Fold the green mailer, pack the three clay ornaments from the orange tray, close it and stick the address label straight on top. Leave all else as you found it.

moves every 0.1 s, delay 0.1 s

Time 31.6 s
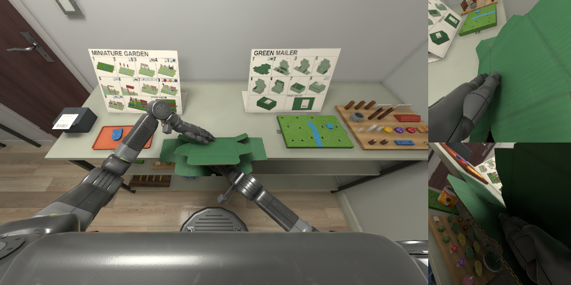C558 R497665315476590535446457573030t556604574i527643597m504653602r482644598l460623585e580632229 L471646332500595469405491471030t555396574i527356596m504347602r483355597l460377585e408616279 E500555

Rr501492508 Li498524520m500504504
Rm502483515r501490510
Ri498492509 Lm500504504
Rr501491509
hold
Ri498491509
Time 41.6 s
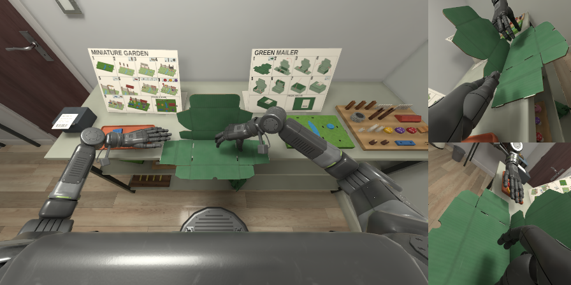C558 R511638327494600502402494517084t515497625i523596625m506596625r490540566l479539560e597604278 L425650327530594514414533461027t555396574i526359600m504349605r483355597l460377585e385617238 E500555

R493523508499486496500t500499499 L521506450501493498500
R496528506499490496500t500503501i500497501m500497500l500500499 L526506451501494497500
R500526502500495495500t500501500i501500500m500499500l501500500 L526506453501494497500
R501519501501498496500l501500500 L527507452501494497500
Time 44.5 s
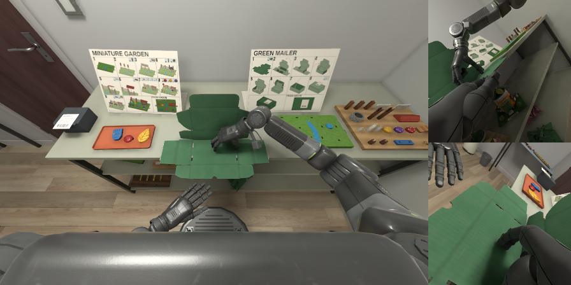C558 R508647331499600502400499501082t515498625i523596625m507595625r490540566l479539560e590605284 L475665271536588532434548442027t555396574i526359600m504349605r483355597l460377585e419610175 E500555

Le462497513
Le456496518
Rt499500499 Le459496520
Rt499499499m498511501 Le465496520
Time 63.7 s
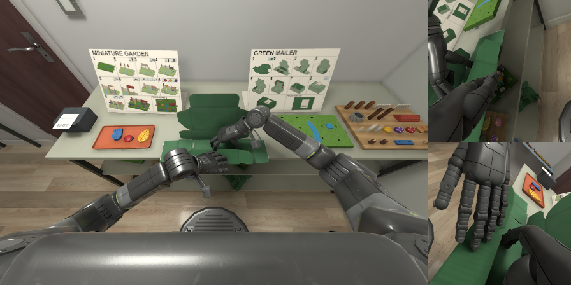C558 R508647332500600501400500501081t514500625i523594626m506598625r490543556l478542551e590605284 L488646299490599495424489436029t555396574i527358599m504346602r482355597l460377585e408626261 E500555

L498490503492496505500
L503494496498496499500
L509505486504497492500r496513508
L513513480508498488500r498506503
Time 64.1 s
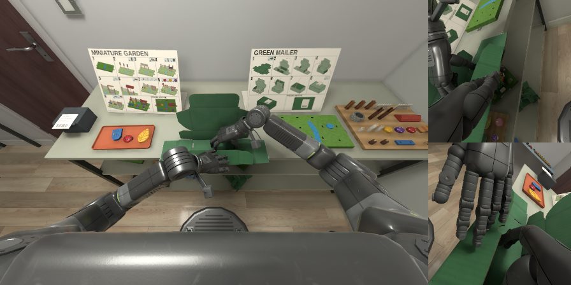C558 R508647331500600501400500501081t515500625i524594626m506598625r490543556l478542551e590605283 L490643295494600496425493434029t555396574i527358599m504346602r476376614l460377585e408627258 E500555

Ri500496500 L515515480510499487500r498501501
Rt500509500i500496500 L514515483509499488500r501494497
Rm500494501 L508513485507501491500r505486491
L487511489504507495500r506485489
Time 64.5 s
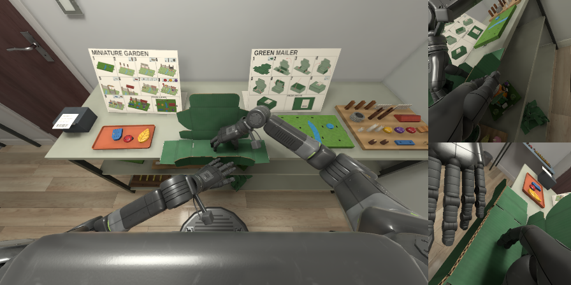C558 R508647331500600501400500501081t515499625i523594626m506598625r490543556l478542551e590605283 L496649288511599510426515435029t555396574i527358599m504346602r478371612l460377585e402628242 E500555

Rt501508501i500497501 L465507494501513499500r505488490
Rt501505501i500499501m500495501r500500501 L449503498498515502500r503492492
Rt501503500i500499500r500499502l501499501 L445500500497514503500r501494493
Rt501502500m500496500r500499503l501499503 L443498501496512505500
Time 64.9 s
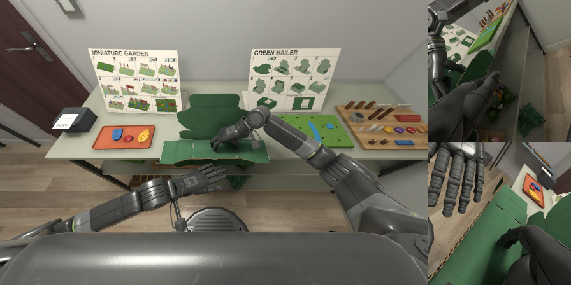C558 R508647331499600501400499501081t515499625i523594626m506598625r490543556l478542551e590605283 L478651285511599508414514451029t555396574i527358599m504346602r483357600l460377585e378610244 E500555

Rr500499503l501499503 L446497501495509507500
Ri500501500m500497501r500499503l500499503 L453496501496507507500
Rt500501500r500499503 L463497501497506506500
Rr500499503l500499502 L478499501
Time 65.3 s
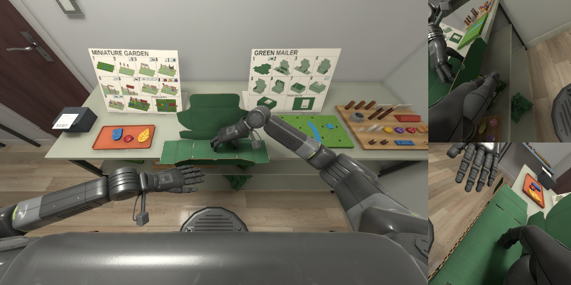C558 R508647331499600501400499501082t515499624i523594625m506598624r490541561l478540555e590605283 L458649285503600502408503461029t555396574i527358599m504346602r482356597l460377585e364588244 E500555

Rm500498501l501499502 L493500502498501501500
Ri500502500r500500502
Rt501500500l500500502
Rr500500502
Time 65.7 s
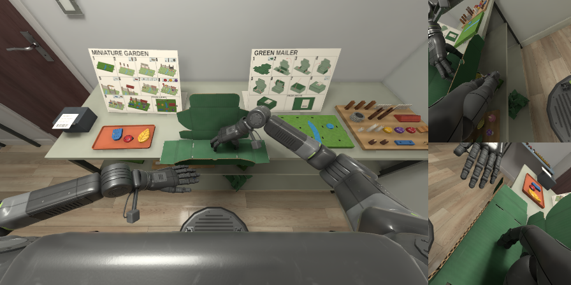C558 R508647331499600501400499501082t514499624i523594626m506598625r490541564l478539558e590605283 L456649285502600501408502462029t555396574i527358599m504346602r482355597l460377585e363586245 E500555

Rl500500501
L501501501i500499498
hold
Li500498497
L501500501i500497497
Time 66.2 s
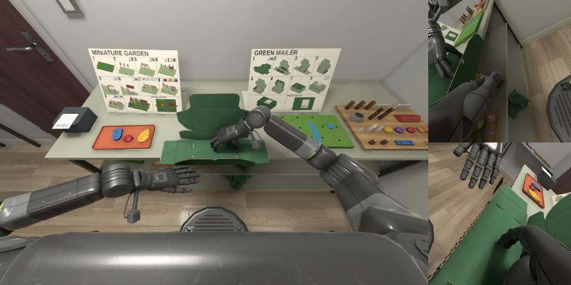C558 R508647331499600501400499501082t514499624i523594626m506598625r490541565l479539558e590605283 L456649285502600501408502462029t555396574i526359600m504346602r482355597l460377585e363586244 E500555

hold
Li500497497
Li500498497
Le503509492
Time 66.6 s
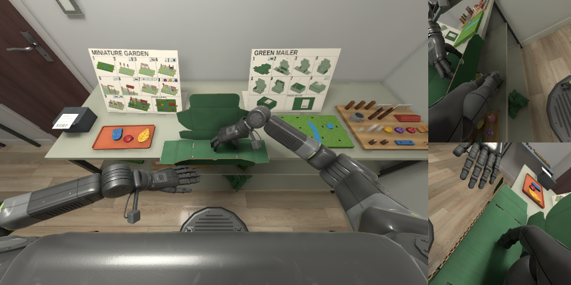C558 R508647331499600501400499501082t514499624i523594626m506598625r490541565l479539558e590605283 L456649285502600501408502462030t555396574i526356597m504346602r482355597l460377585e364586244 E500555

Le506517485
Li500499498e508521481
Le510521481
Li500499498e512523480
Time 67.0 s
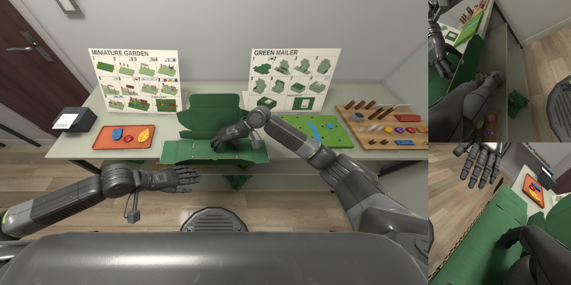C558 R508647331499600501400499501082t515499624i523594626m506598625r490541565l479539558e590605283 L456649285502600500408502462029t555396574i526358599m504346602r482355597l460377585e366594237 E500555

Li501498497e514525479
L501500501e518527478
Le521528477
Le525529476
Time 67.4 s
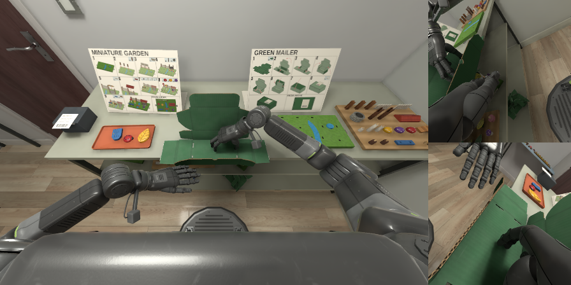C558 R508647331499600501400499501082t515499624i523594626m506598625r490541565l479539558e590605283 L456649285502600500408502462029t555396574i527359600m504346602r482355597l460377585e373605228 E500555

Le530530476
Le534530477
Le537529479
Le540528481
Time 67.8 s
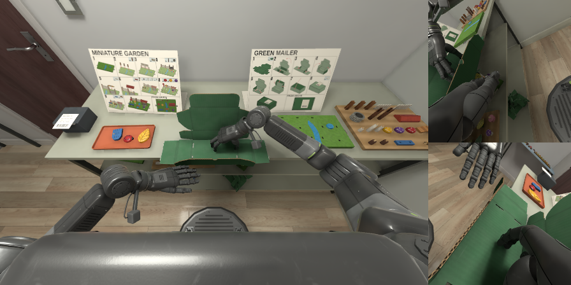C558 R508647331499600501400499501082t515499624i523594626m506598625r490541565l479539558e590605283 L456650285502600501408502462029t555396574i527359600m504346602r482355597l460377585e387618218 E500555

Le544526483
Le534518489
hold
hold
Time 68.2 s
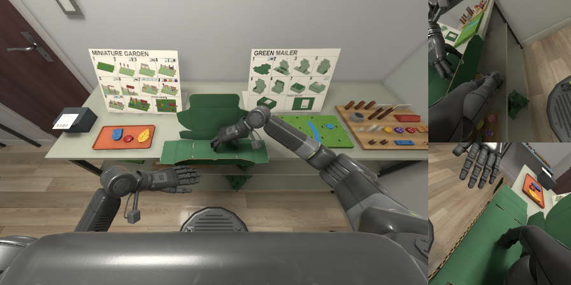C558 R508647331499600501400499501082t515499624i523594626m506598625r490541565l479539558e590605283 L456650285502600500408502462029t555396574i527359600m504346602r482355597l460377585e400625213 E500555

hold
L492501501500500502500
L484502500499500503500
L479504500498499504500
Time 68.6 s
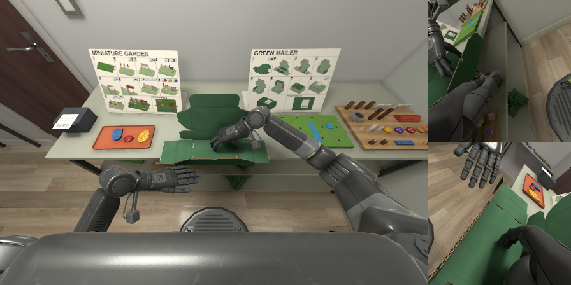C558 R508647331499600501400499501082t515499624i523594626m506598625r490541565l479539558e590605283 L452650285500600500408500462029t555396574i527359600m504346602r482355597l460377585e398624213 E500555

L479504500498499505500e492494497
L487502500
L495500502499500501500
L496498512499501502500
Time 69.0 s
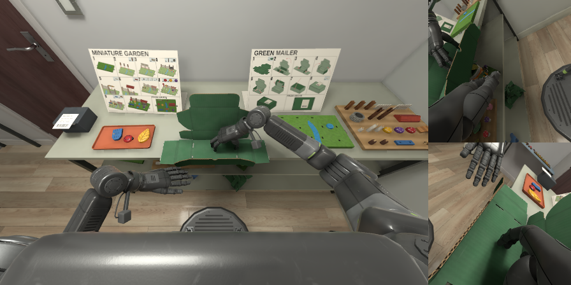C558 R508647331499600501400499501082t515499624i523594626m506598625r490541565l479539558e590605283 L446651285495600498408495461029t555396574i527359600m504346602r482355597l460377585e396622212 E500555

L493496522498503503500
L491495527498505503500
L490494528499505503500
L488492529499507503500
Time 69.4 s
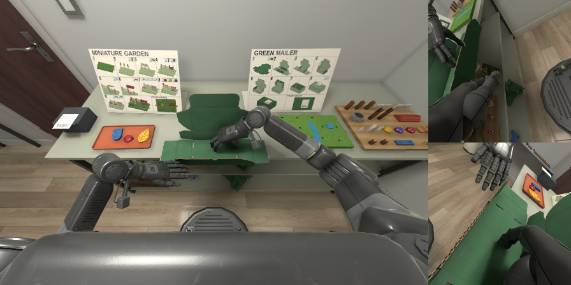C558 R508647331499600501400499500082t515499624i523594626m506598625r490541565l479539558e590605283 L443649294491600497406490467029t555396574i527359600m504346602r482355597l461377585e392623226 E500555

L487491531499509503500e494497539
L488491534499511502500e497497541
L492493535500511502500r499501501l499500500
L497494536500511501500
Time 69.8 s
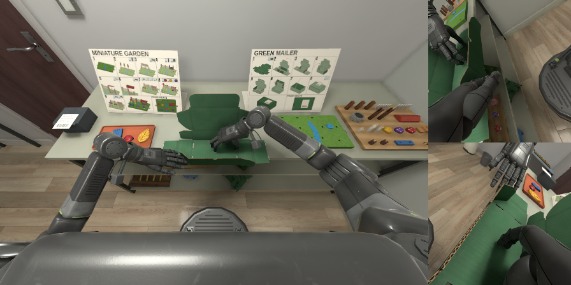C558 R508647331499600501400499501082t515499624i523594626m506598625r490541565l479539558e590605283 L438646307487599498403486482029t555396574i527359600m504346602r484357599l460377585e391621243 E500555

L504493535500510502500r498500500
L514490531499509505500r499498499
L523487525499508509500e507487547
L530488516500506511500m499499498e503482544
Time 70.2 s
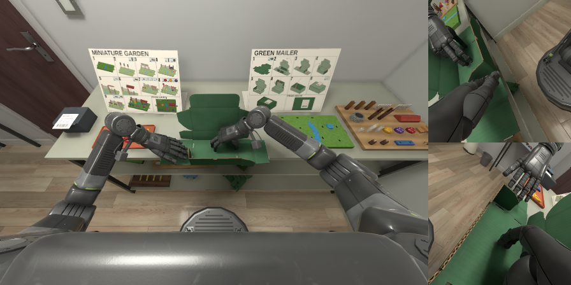C558 R508647331499600501400499500082t515499624i523594626m506598625r490541565l479539558e590605283 L442642320479598499402479496028t555396574i527359600m505348603r482355597l460377585e394618262 E500555

L532491507500504510500e503483535
L529496494500502507500m499498497e503489521
L522499486500501504500i500497496m500499500e502497507
L512501488i500497495
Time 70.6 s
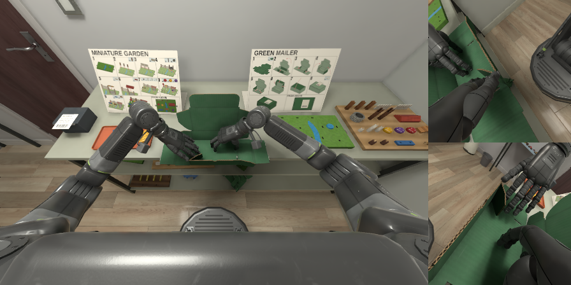C558 R508647331499600501400499500082t515499624i524594626m506598624r490541565l479539558e590605283 L453640318468595500405468500029t556396574i526359601m504346601r482355598l460377585e395613272 E500555

Lt502501500i501497495
L501501500t500500501i501496494
Li502496494m500501500
Lt499500500i502496494
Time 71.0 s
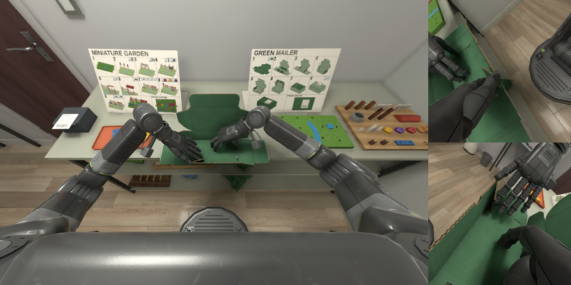C558 R508647331499600501400499500082t515499624i523594626m506598625r490541565l479539558e590605283 L454640317468595500405468500029t557397574i526358600m504347602r482355598l460377585e396613272 E500555

Lt499499500i502497494m500500499
Li502497493
Lt499499500i502497493
Li502497494
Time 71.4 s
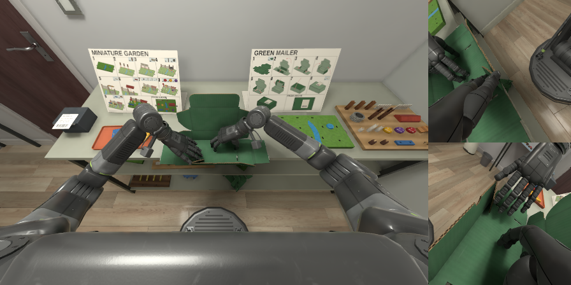C558 R508647331499600501400499500082t515499624i523594626m506598625r490541565l479539558e590605283 L454640317468595500405468500030t556396574i527356595m504347602r482355598l460377585e396613272 E500555

Lt498499500i501498495
hold
Li501500499
hold
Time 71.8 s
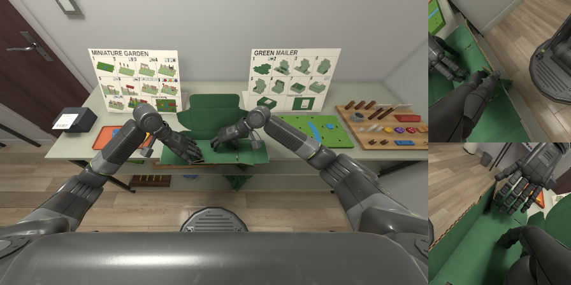C558 R508647331499600501400499500082t515499624i523594626m506598625r490541565l479539558e590605283 L454640317468595500405468500030t555396574i527354591m504347602r482355598l460377585e395613272 E500555

Li500500502
Lt500501501
Li500501502
Li500501502
Li500501503
L500500501t499499500
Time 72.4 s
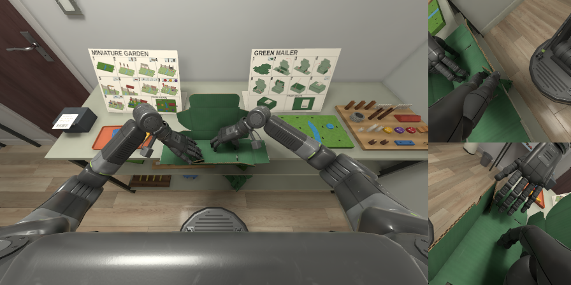C558 R508647331499600501400499500082t515499624i523594626m506598625r490541565l479539558e590605283 L454640317468595500405468500031t556397575i527355593m504347602r482355598l460377585e395613272 E500555

hold
Li501502502
L498500502i501502503
L488499508500500498500i501502503
